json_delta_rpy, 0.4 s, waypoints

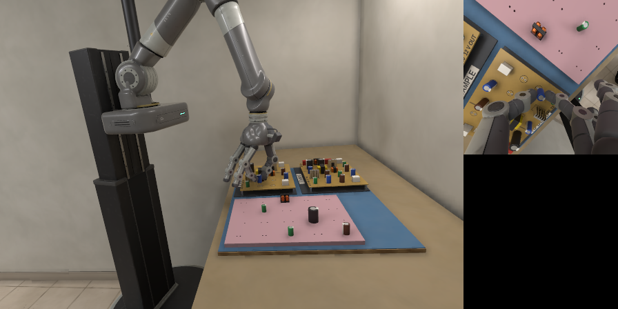R 496 5 78, -4 -6 -100, -61 -79 7, 12, tips 0 -19 176, 30 106 170, 0 17 178, -30 105 171. Base. Camera 780 -785 381, -42 87 -26, 91 40 -10

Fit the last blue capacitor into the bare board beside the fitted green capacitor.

{"arm": {"position": {"x": -0.3, "y": 4.2, "z": -4.2}, "rotation": {"roll": 0.0, "pitch": 0.0, "yaw": -4.9}, "grip": 0.00, "thumb": {"thumb_x": 0.0, "thumb_y": 3.9, "thumb_z": -1.1}, "index": {"index_x": 0.0, "index_y": 0.4, "index_z": -0.2}, "middle": {"middle_x": 0.0, "middle_y": -5.7, "middle_z": -1.9}, "ring": {"ring_x": 0.0, "ring_y": -0.3, "ring_z": 0.2}}}
